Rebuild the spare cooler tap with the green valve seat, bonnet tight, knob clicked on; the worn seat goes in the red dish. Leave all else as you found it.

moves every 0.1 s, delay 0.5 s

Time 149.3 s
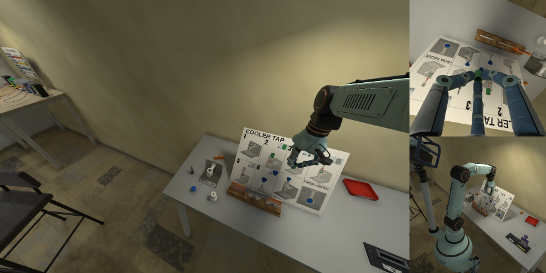C540 R583603334501600499419501558013t500486646i514507646m489507646e560516254

R452520515501492500500
R452519515501492500500
R452518515500492501500t501507497m508494495
R452518515500492501500
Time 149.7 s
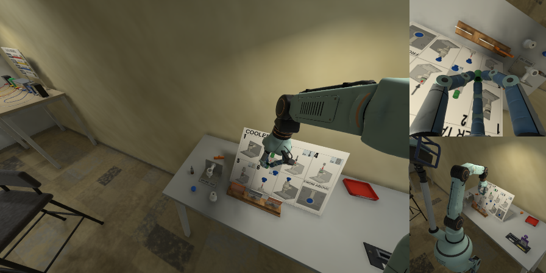C540 R562612340500600500412501548013t500486646i514507646m489507646e556518259

R453515514501493501500
R454512512501493501500
R459508510500494501500
R466504508500495501500
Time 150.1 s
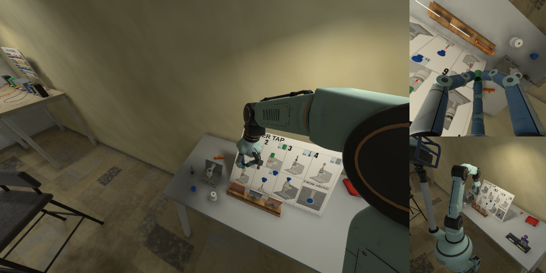C540 R540621347501600500407501537013t500486646i514507646m489507646e550523268

R474501505501496501500
R481500502501497501500
R490499501
R497500501500499500500
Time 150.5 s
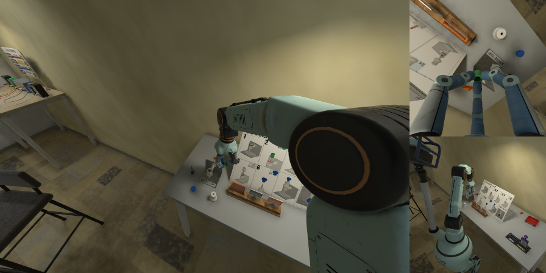C540 R519628353501600500403501526013t500485646i514508646m488506646e542529277

R500500500
hold
hold
hold
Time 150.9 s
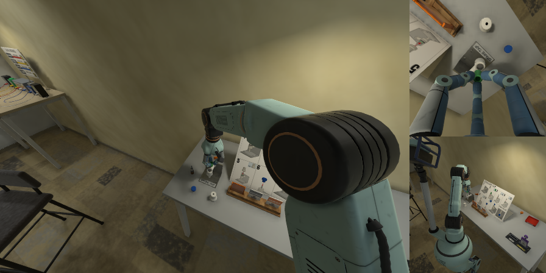C540 R506629355500600500402500520013t500485646i513508646m488506646e536533280

R500510501
R500520502
R500522502
R500518501
R501514500t501508496i491494495m509496496
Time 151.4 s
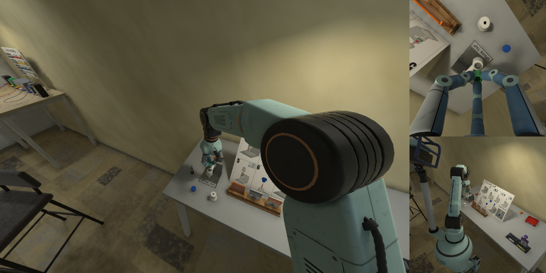C540 R506628355500600500402500519013t500485646i513508646m488506646e536533280

R501511499
R500509500
R500508500
R500505500t501506497i491494495m506496496
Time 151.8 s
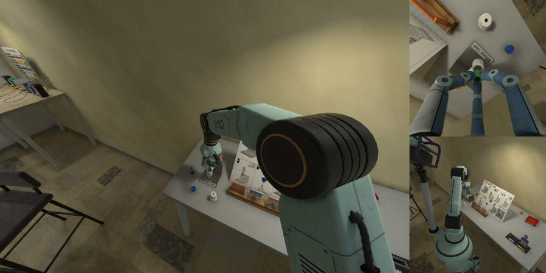C540 R506635356500600500402500519013t500485646i513508646m488506646e535535282

R500502500t501505498i493495497m504497498
Rt501505498
Rt501505498i492496496m504497498
Rt501505498i494496497
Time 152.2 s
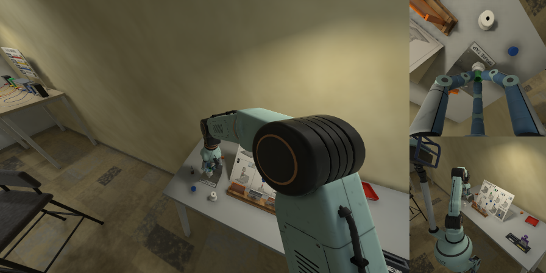C540 R506640356500600500402500519013t500486646i514508646m488507646e535537284

Rt500502499i498499499m501499499
Rt500499500i501501500m499501500
Rt500497500i503502500m497502500
Rt500496500i504502500m497502500
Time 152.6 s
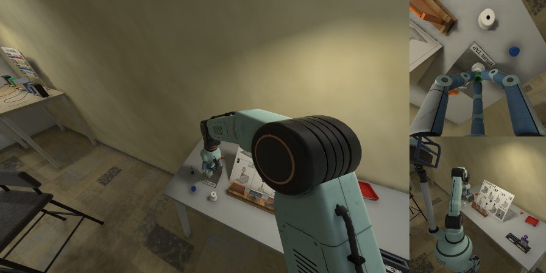C540 R506642356500600500402500519013t500485646i514507646m488507646e535537285

hold
Ri501500500m497502500
Rt500499500i500500501
Rm498501500
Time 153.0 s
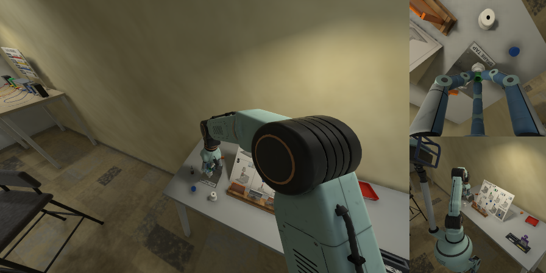C540 R506642356500600500402500519015t500485646i515508646m487507646e535537285

Rt500499500i500501500
Ri500501500
hold
hold
R500491500
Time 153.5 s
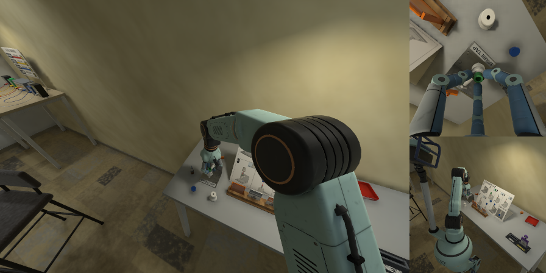C540 R506642356500600500402500519023t500480646i518509646m484510646e535537285

R498481501
R490478504500498500500
R479482508500496500500
R468491512500495500500
R461499515500495500500
R461506515500495500500
R466512513500496500500
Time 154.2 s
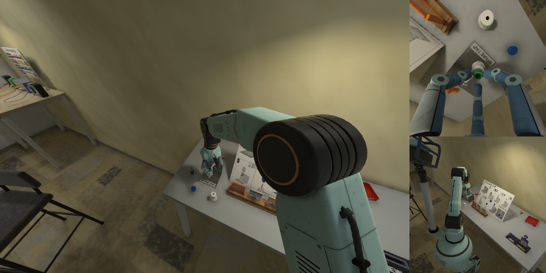C540 R505638356500600500402500519025t500480646i518510647m483510646e535536283

R477517509500497501500
R486519505500497501500
R494517502
R498513501
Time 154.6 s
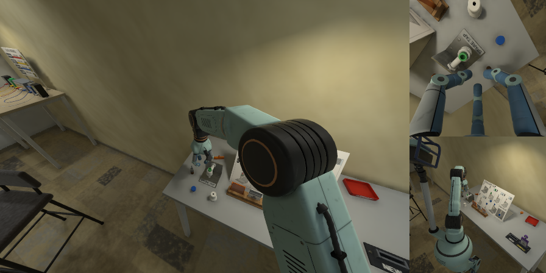C540 R493633361500600500401500512025t500480646i518510647m483510646e529541287

R500507500
hold
hold
hold
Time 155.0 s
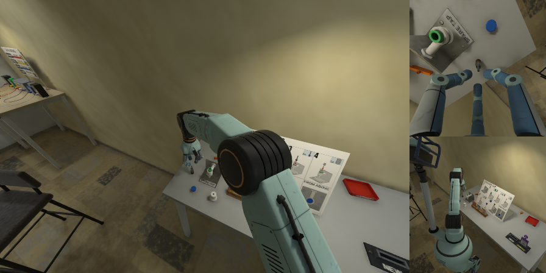C540 R482640364500600499400500507025t500480646i518510647m483510646e522551292

hold
R501507501
R501514501
R501516500
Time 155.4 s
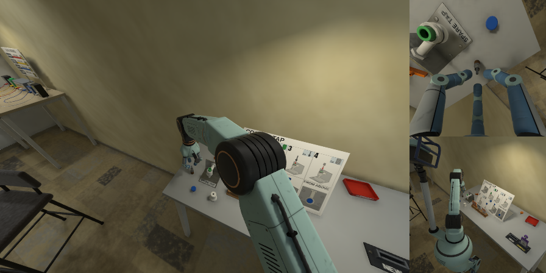C540 R481643365500600500400500506025t500480646i518510647m483510646e521552293

R501513500
R500508500
hold
hold
hold
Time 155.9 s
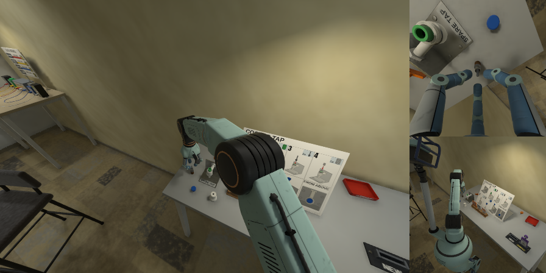C540 R481646365500600500400500506025t500480646i518510647m483510646e521553293

Rt500504500i496498500m504498500
hold
Rt500504500i496497500
Rt500504500i496497500m504498500
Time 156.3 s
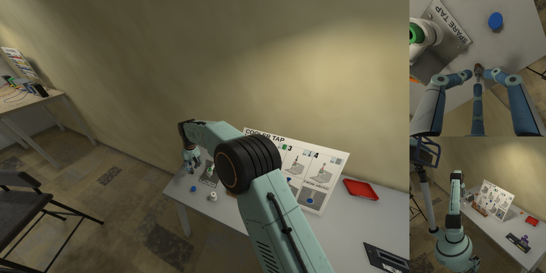C540 R481650365500600500400500506025t500480646i518510647m483510646e521555294

Rt500504500i496497500m504498500
Rt500504500i495498500m504498500
Rt500504500i495498500m504497500
Rt500504500i495498500m504497500
Rt500504500i495497500m504497500
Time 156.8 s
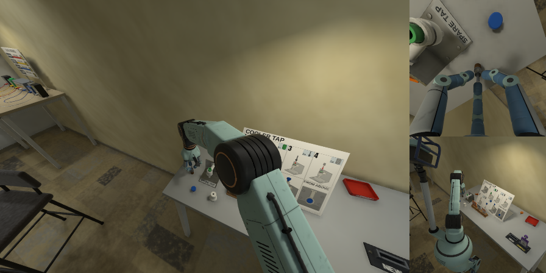C540 R481650365500600500400500506016t500484646i514508647m486508646e520555294

Rt500504500i495497499m505497500
Rt500502499i496497498m504498498
Rt500505497i492495495m508496495
Rt500508495i488493492m511494492
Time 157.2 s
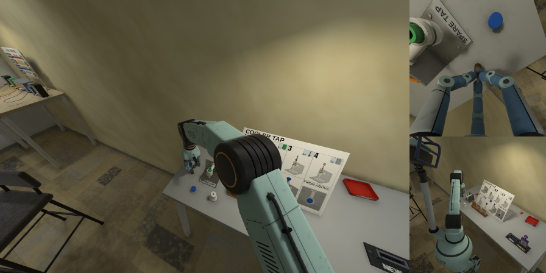C540 R481650365500600500400500506006t500489646i509506647m490506647e520555294

hold
hold
hold
R500493500i490494493
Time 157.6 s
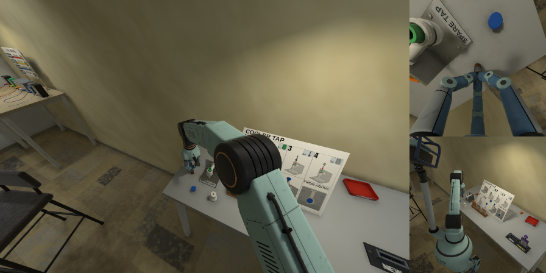C540 R481650365500600500400500506002t500490647i508504648m492504647e520555294

R501485500
R505478498500498500500
R511473496500496500500
R520469492500495500500
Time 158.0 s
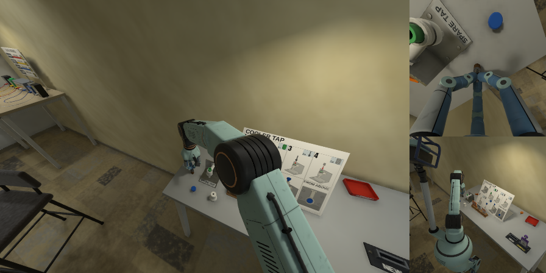C540 R481650365500600500400500506001t500491646i507504647m493504646e520555294

R528467488500494500500
R532468486500494500500
R532471486500494499500
R528475488500495499500
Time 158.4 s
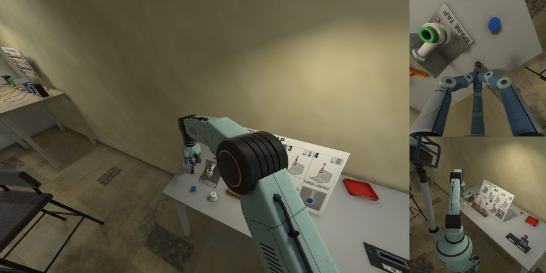C540 R483643364500600500400500504001t500491646i507504646m493504646e522552293

R524480490499496499500
R518485493499497500500
R512489495500497500500
R506493498
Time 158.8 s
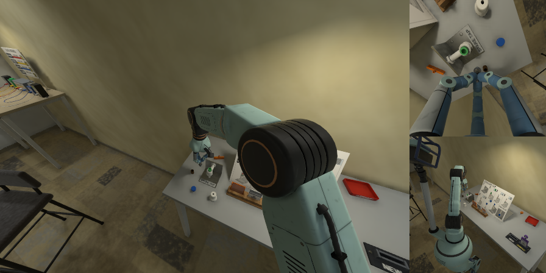C540 R495629359499600501400499496001t500491646i507504646m493504646e529539285

R501498499499500499500
hold
hold
hold
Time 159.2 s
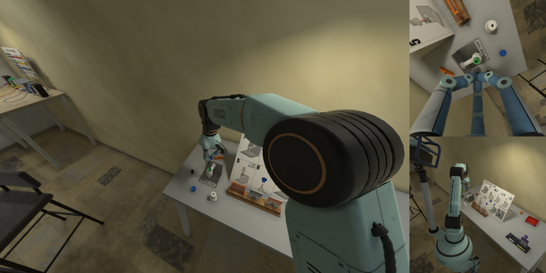C540 R505621356499600501401500490001t500491646i507504646m493504646e536532279

R499510500
R499519501
R499521501
R500518500
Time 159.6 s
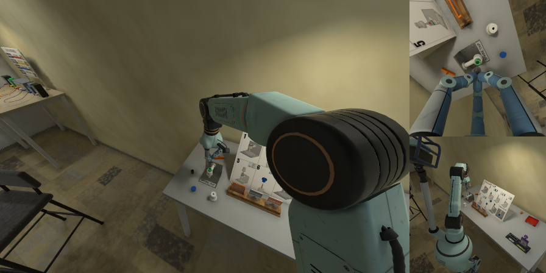C540 R506619355500600500401500489001t500491646i507504646m493504646e537531278

R500514500
R500511499i490495494m509494494
R500510500
R500508500
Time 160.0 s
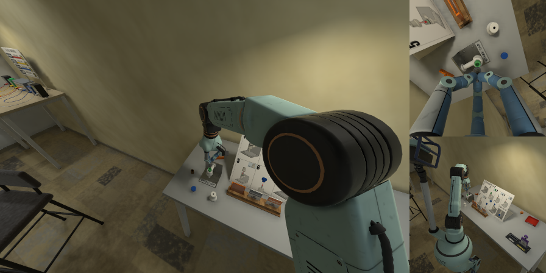C540 R505625355500600500401500489001t500491646i507504646m493504646e536532279

R500504500
hold
R500500500
hold
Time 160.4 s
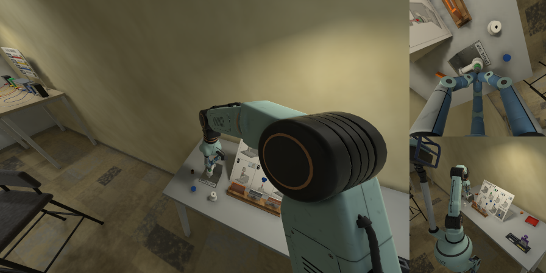C540 R505631355500600500401500489001t500491646i507504646m493504646e535533281

Rt500506497i492495496m507496496
Rt500502499i497498499m503498499
Rt500499500i501501500m499500500
Rt500497500i503502500m497501500
Rt500495500i504503500m496502500
Rt500488500i512506500m490506500
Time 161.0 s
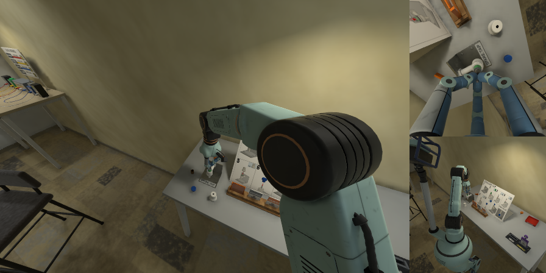C540 R505632355500600500401500489001t500491646i507504646m492504646e535534281

Rt500491500i509505500
Rm494504500
hold
hold
hold
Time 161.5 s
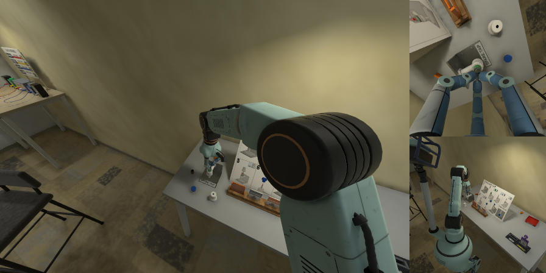C540 R505632355500600500401500489009t500487646i510506647m489505646e535534281

hold
R500489500t500493500i506503500m494504500
R500478498500501500500
R502478486500504500500
R504488473500506500500
R506505462500507500500
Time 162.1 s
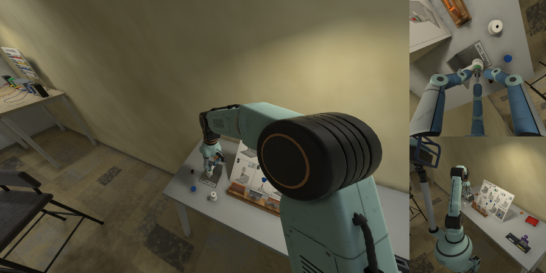C540 R505632355500600500401500489026t500479646i518511647m482510647e535534281

R507522458500507500500
R506533462500507500500
R504536468499507500500
R503535478499506500500
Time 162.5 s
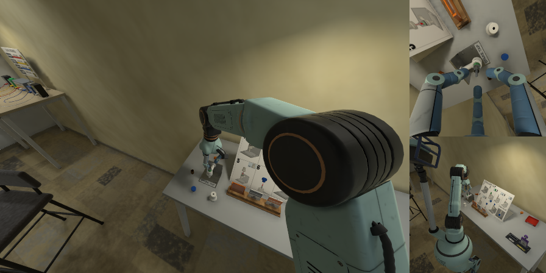C540 R506626353500600500400500492038t500473646i523513647m477513647e537531277

R502532487500505500500
R501525494
R500517498
R500509500
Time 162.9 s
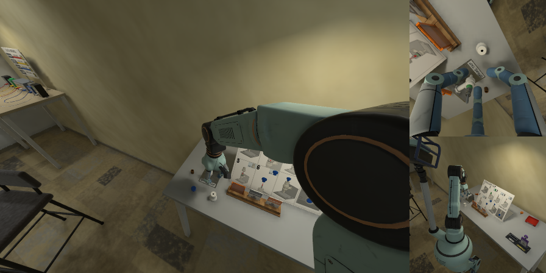C540 R508633336500600501400500502039t500472646i524514647m476514647e539524269

hold
hold
R500500500
hold
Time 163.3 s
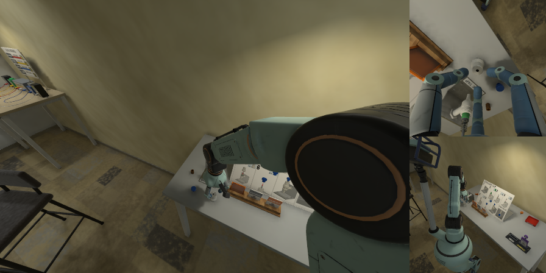C540 R509647329500600501400500509039t500472646i524514647m476514647e538526271

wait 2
R501505500
R501510500
R501514500
R500515500
R500513500
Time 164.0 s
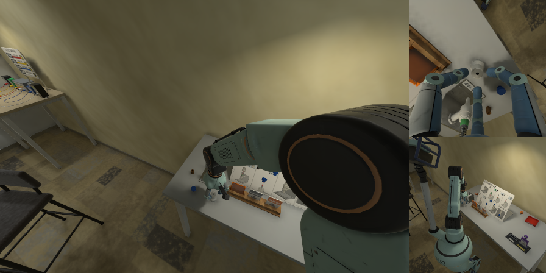C540 R509650329500600501400500509039t500472646i524514647m476514647e538527272

R500510500
R500506500
hold
hold
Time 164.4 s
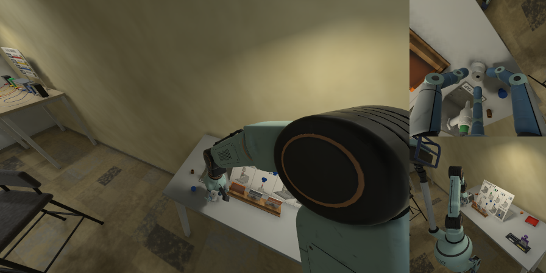C540 R510653329500600501400500509039t500472646i524514647m476514647e537528274

hold
Rt500504500i495497500m504498500
hold
Ri495497500m504498500
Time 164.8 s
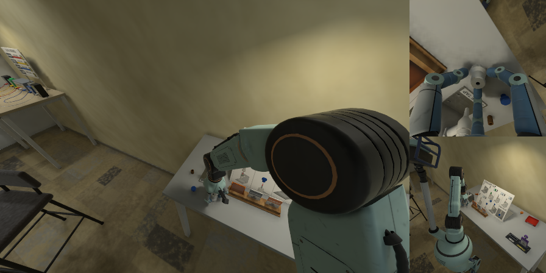C540 R510658329500600501400500509039t500472646i524514647m476514647e536530277

Rt500504501i495497500m504497500
Rt500504501i495497500m504497500
Rt500505500i495497500m504497500
Rt500506500i494497500m505498500
Rt500503499i495498498m504498499
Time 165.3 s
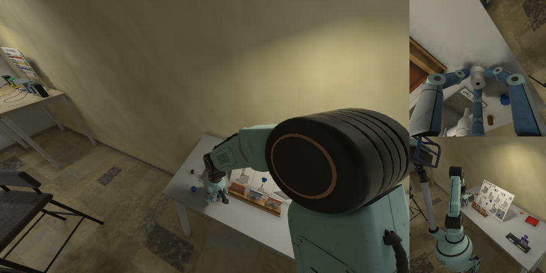C540 R510658329500600501400500509032t500475646i520511647m479512647e536530277

Rt500507496i490494494m509495495
Rt500512494i485491490m515491491
Rt500513494i484491491m516491491
Ri486492492
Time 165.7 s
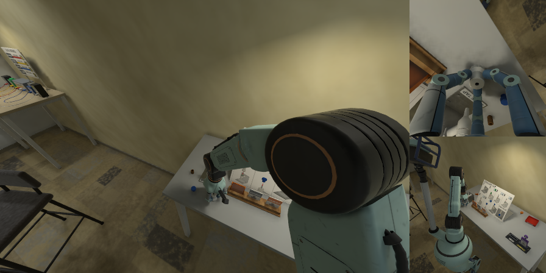C540 R510658329500600501400500509024t500479647i516509648m482510647e536530277

Rm515492492
hold
hold
R495493499500498500500
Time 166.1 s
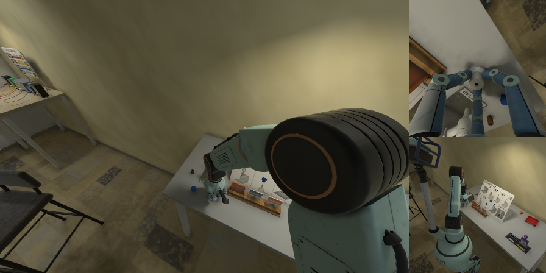C540 R510658329500600501400500509021t500480647i514508646m483509646e536530277

R489485499500494500500
R482479502499489500500
R478475506499486500500
R481472510500484501500
R487468515500482501500
R494467518500482500500
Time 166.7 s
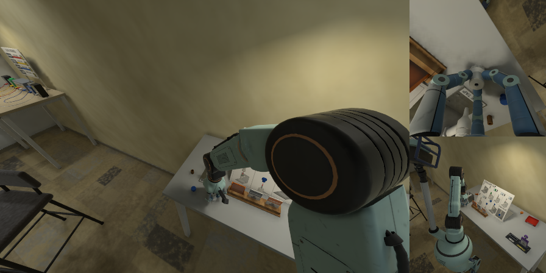C540 R509657329500600501400500508021t500480646i514508646m483509646e536530276

R498468520500483500500
R502468522500483500500
R505469522500483500500
R508471524500483500500
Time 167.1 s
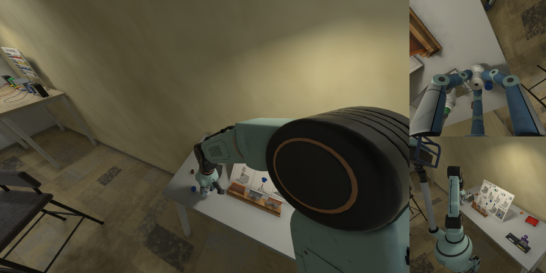C540 R501646331500600500401500488021t500480646i514508646m483509646e534528273

R510473525500483500500
R511478524500484500500
R511485522500487500500
R508497516500490500500
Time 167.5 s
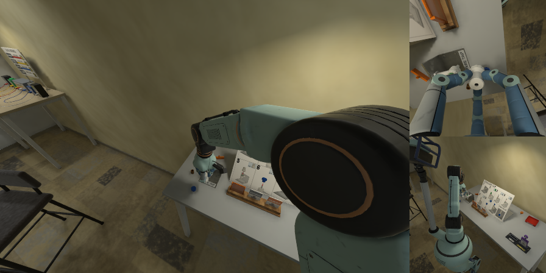C540 R499631340500600500408500462021t500480646i514508646m483509646e535527272

R505506509500493500500
R502506504
R500502501501499500500
hold
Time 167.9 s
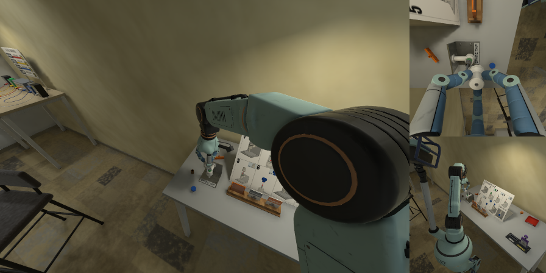C540 R503619350500600500420499440021t500480646i514508646m483509646e537529275

hold
hold
R500509499
R500519498
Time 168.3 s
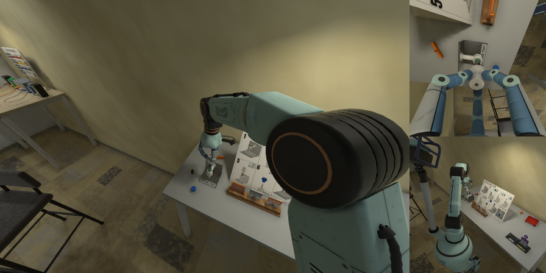C540 R506620355500600499428499431021t500480646i514508646m483509646e537531278

R500523498i487491493m515491492
R500522499
R501518499
R501514499
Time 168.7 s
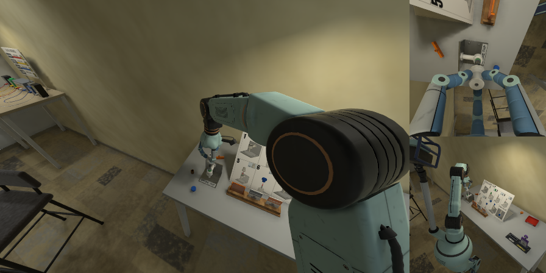C540 R506620355500600500428500431021t500480646i514508646m483509646e537531278

R500511500
R500509500
R500508500
R500508500
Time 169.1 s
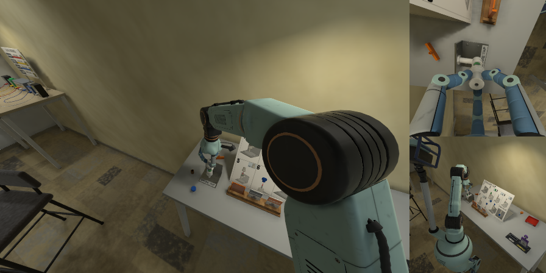C540 R506629355500600500428500431021t500480646i515508646m483509646e536533280

R500508500
R500507500
R500505500
hold
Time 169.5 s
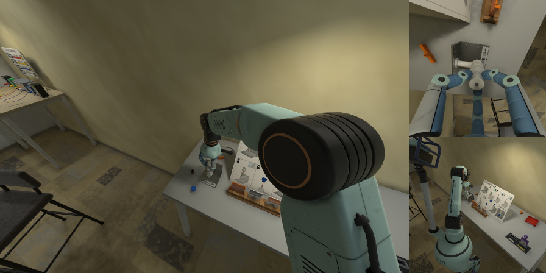C540 R506634354500600500428500431021t500480646i515508646m483509646e536534281

hold
R501502499499522500500
R501502499499545500500
R501502499499552499500
